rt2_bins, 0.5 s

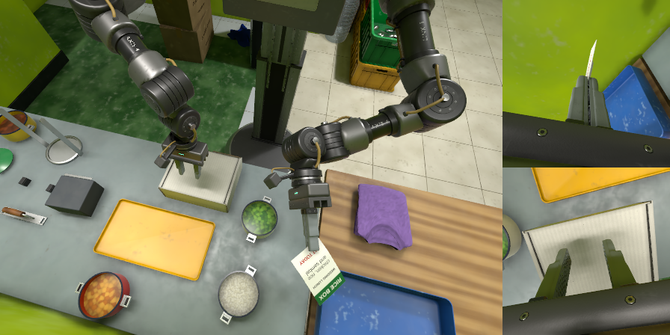R 606 -129 194, 21 1 -98, 3 -100 0, 40. L 743 229 339, 90 33 -28, -21 -24 -95, 0. Base. Camera 868 121 850, -45 -11 -89, -28 96 3

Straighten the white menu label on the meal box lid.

0 128 128 128 128 128 128 162 144 43 82 119 130 47 255 128 128 128
